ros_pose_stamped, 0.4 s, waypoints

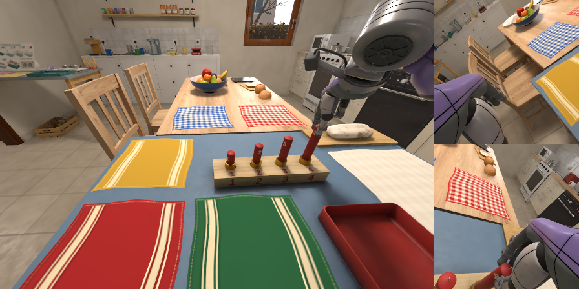R 557 -280 151, 2 -2 -100, 86 -51 3, 15, tips 15 30 125, 24 59 125, 6 59 126, -10 43 56. L 459 416 287, 0 0 -100, -100 0 0, 96, tips 15 12 123, 21 -106 124, 4 -106 125, -13 -107 122. Base. Camera 236 -4 333, 82 -4 -57, -5 -100 0
right_pose: {position: {x: 0.5575, y: -0.2799, z: 0.1514}, orientation: {x: 0.868, y: 0.496, z: 0.004, w: 0.015}}
right_gripper: {position: 0.0146}
right_thumb: {thumb_x: 0.0150, thumb_y: 0.0297, thumb_z: 0.1247}
right_index: {index_x: 0.0239, index_y: 0.0593, index_z: 0.1254}
right_middle: {middle_x: 0.0059, middle_y: 0.0594, middle_z: 0.1260}
right_ring: {ring_x: -0.0101, ring_y: 0.0426, ring_z: 0.0560}
left_pose: {position: {x: 0.4594, y: 0.4156, z: 0.2867}, orientation: {x: 0.707, y: -0.707, z: 0.000, w: 0.000}}
left_gripper: {position: 0.0960}
left_thumb: {thumb_x: 0.0151, thumb_y: 0.0120, thumb_z: 0.1231}
left_index: {index_x: 0.0211, index_y: -0.1057, index_z: 0.1242}
left_middle: {middle_x: 0.0040, middle_y: -0.1062, middle_z: 0.1253}
left_ring: {ring_x: -0.0125, ring_y: -0.1069, ring_z: 0.1215}
base: {forward: 0.0000, left: 0.0000, turn_left: 0.000}

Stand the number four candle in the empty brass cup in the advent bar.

right_pose: {position: {x: 0.5574, y: -0.2801, z: 0.1423}, orientation: {x: 0.868, y: 0.496, z: 0.004, w: 0.014}}
right_gripper: {position: 0.0004}
right_thumb: {thumb_x: 0.0153, thumb_y: 0.0405, thumb_z: 0.1222}
right_index: {index_x: 0.0224, index_y: 0.0531, index_z: 0.1231}
right_middle: {middle_x: 0.0058, middle_y: 0.0536, middle_z: 0.1237}
right_ring: {ring_x: -0.0100, ring_y: 0.0425, ring_z: 0.0555}
left_pose: {position: {x: 0.4596, y: 0.4152, z: 0.2867}, orientation: {x: 0.707, y: -0.707, z: 0.000, w: 0.000}}
base: {forward: -0.0007, left: -0.0001, turn_left: 0.000}
